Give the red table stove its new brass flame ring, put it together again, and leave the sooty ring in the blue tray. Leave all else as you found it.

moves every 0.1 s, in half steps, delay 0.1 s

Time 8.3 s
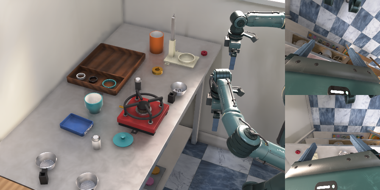C539 R603755629500600500484500401110e677711635 L572771543499600500483499402110e580726470

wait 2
R502500502500502502500
R501498506497504504500
R502496513497504506500
R503496517497506507500
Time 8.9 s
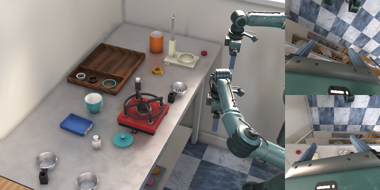C539 R603755630498600499482499402110e678712635 L572771543499600500483499402110e580726470

R504496521496508509500
R505496525494510511500e523518508
R505496527492512513500
R505496529491514515500
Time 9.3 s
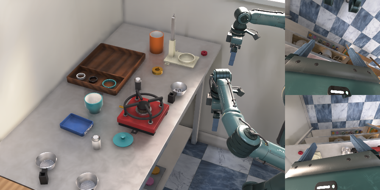C539 R604754635490599495476493403110e682715637 L572771543499600500483499402110e580726470

R502498531491514515500
R502500531489514516500
R500504533487512518500
R496506532485512517500
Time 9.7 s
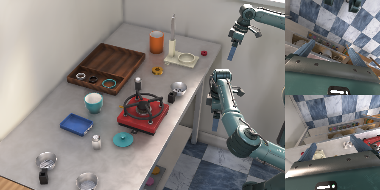C539 R605754641477597489467481407110e687724641 L572771543499600500483499402110e580726470

R491508529485512517500
R487508526484512519500
R482510521484510519500e501556516
R473510515484508519500e488560518
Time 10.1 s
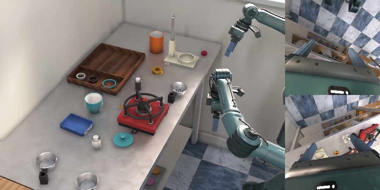C539 R602756648462590479464465414110e690735644 L572771543499600500483499402110e580726470

R464510510483506517500e481558517
R457506504483504517500e473556515
R450502497485502517500e463550515
R443500487487498516500e455544512
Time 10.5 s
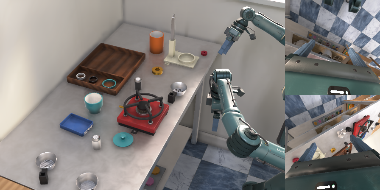C539 R593757649449581470467449421110e686748648 L572771543499600500483499402110e580726470

R439498480490496512500e448538509
R438498472490494508500e440528507 Le500500500
R438502464493490505500e436518504
R437506454496486499500e431506499 Le502498500
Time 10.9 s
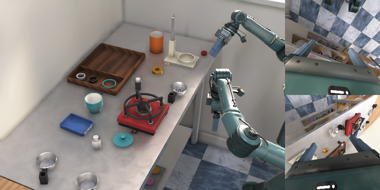C539 R580757644444574461474440424110e674757650 L572771543499600499483499402110e580726470

R442518449499482492500e429496497 Le502498500
R452520450505480487500e432488493 Le500502500
R460524452507480483500e437480490 Le500500500
R470524456512480482500e443474487
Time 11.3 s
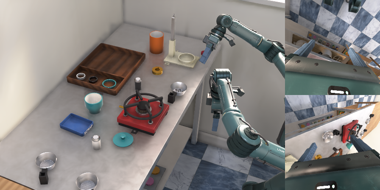C539 R568761633456578455481443420110e659756650 L572770543499600499483499402110e580726470

R476522463516482481500e446468486
R481516470518484481500e450464485
R486510475518486481500e459460482
R491504482519488483500e465458481
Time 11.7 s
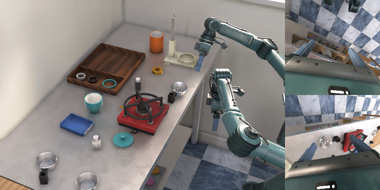C539 R563764625474588461485456411110e647750646 L572770543499600499483499402110e580726470

R494498491521490484500e465458479
R497494495523492486500e471456480
R498490502521496488500e479456480
R501486506521498488500e486454479
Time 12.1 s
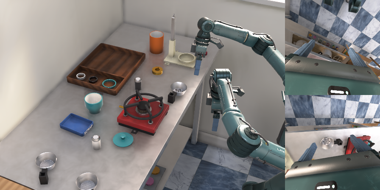C539 R562764623487596475486473405110e640740642 L572770543499600499483499402110e580726470

R502484509520498490500e485462481
R504482509518498491500e489464482
R506482511516500491500e493466482
R506480511516502493500e495470485
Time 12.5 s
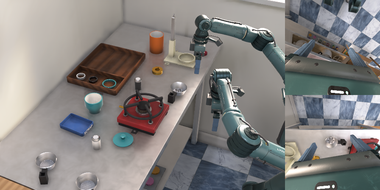C539 R563760625495599489486488402110e636731638 L572771543499600499483499402110e580726470

R504484511513502494500e496476487
R504486509509502496500e498480489
R505488507507500497500e499484492
R503492505504500499500
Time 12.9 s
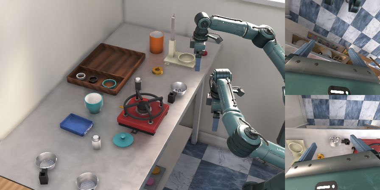C539 R564756627499600498484498401110e636725635 L572771543499600499483499402110e580726470

R502496502502500498500
hold
hold
L500492500500508500460
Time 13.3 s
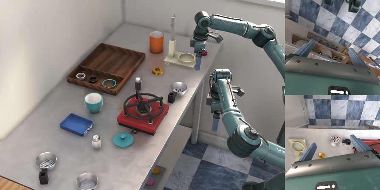C539 R564755628500600500484500401110e635724634 L572771543499600499483499402110e580726470

L502484502500518500460
L505480507500526500460
L508480512500532498460
L509482516500534498460
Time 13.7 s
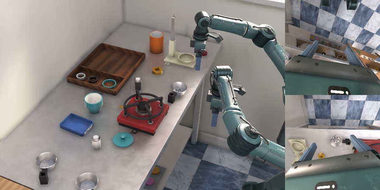C539 R564755628500600500484500401110e635724634 L573767544500600500468499405083e580725471

L511486518500534500460
L512488521502534500460
L514490523502534500500
L516494525500534500500
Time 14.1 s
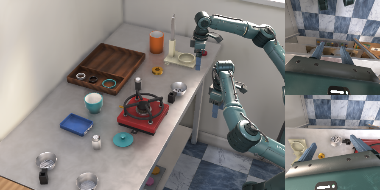C539 R564755628500600500484500401110e635724634 L576764548500600500444500417047e581726475

L515496527500534500500
L514498523500528500500
L511500518500520500500
L504500509500510500500
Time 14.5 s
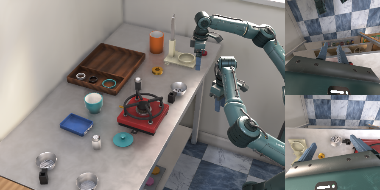C539 R564755628500600500484500401110e635724634 L579763554500600500427500432030e582726481

hold
L500500500
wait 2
B505502498
B513504493
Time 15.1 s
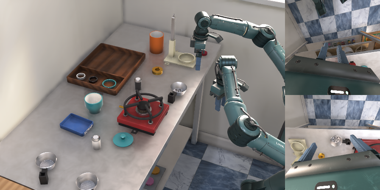C539 R564755628500600500484500401110e635724634 L579763555500600500425500434030e583726482

B523507488
B531510484
B539513480
B547515476
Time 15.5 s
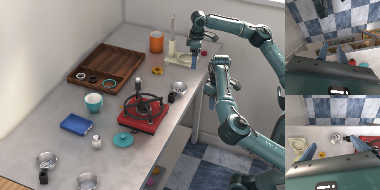C539 R559755630500600500481500402110e630724634 L571763556500600500423500437030e572726484

B553517473
B558518470
B561519468
B563519468
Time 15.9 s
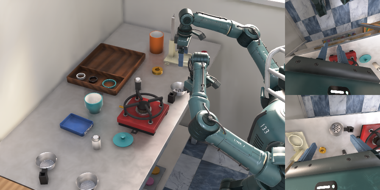C539 R545755636500600500473500404110e616724634 L551763561500600500418500443030e546726489

B564519467
B564519467
B562519468
B559518470
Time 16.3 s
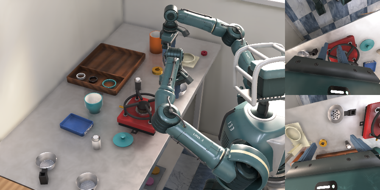C539 R528755645500600500463500407110e599724636 L527763571500600500412500452030e515726499

B555517472
B549516475
B542514478
B535511482
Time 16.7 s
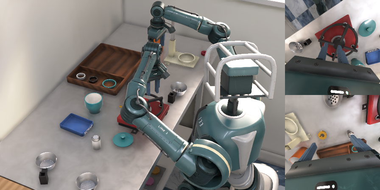C539 R514756655500600499455500411110e585724639 L507763580500600500409500460030e489726510

B526508486
B517505491
B508503496
hold
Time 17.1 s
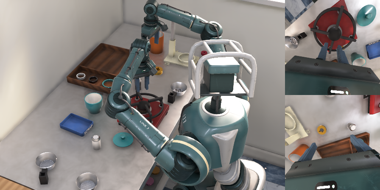C539 R508756660500600499451500413110e577724641 L497763586500600500407500464030e476726516

hold
hold
hold
L499510504
